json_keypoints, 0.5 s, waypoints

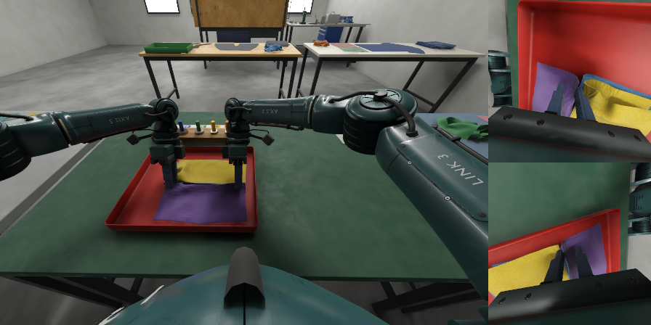R 447 17 35, -47 1 -88, -88 1 47, 22. L 448 219 34, -46 1 -89, 89 -1 -46, 22. Base. Head 0 43. Camera 112 0 431, 73 0 -68, 0 -100 0
{"right": {"points": [503.7, 16.1, 141.3, 466.0, 16.9, 25.4, 428.6, 17.3, 45.3]}, "left": {"points": [503.7, 218.5, 140.6, 467.1, 219.0, 24.4, 429.7, 219.4, 43.8]}, "base": [0.0, 0.0, 0.000], "head": [0.001, 0.751]}

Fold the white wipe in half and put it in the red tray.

{"right": {"points": [506.3, 16.2, 146.5, 470.3, 16.8, 30.1, 432.7, 17.2, 49.4]}, "left": {"points": [506.8, 217.5, 145.3, 471.6, 218.2, 28.7, 433.9, 218.6, 47.7]}, "base": [0.0, -0.2, 0.000]}
